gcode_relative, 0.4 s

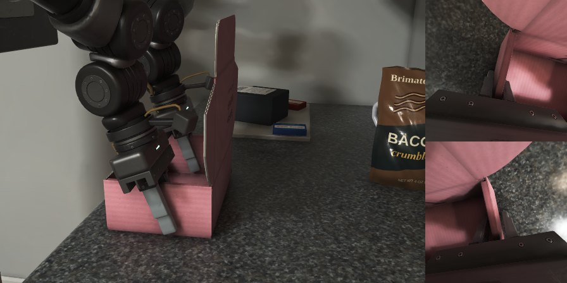R 531 -116 24, 35 7 -93, 19 -98 0, 28. L 478 106 24, 34 7 -94, 21 -98 0, 13. Base. Camera 787 -646 333, -32 89 -31, 94 34 0

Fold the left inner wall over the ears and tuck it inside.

T1 G91 G1 X0.3 Y-0.3 Z-0.2
T2 G91 G1 X-0.1 Y0.1 Z-0.3 A0.0 B0.0 C0.0 S10.1
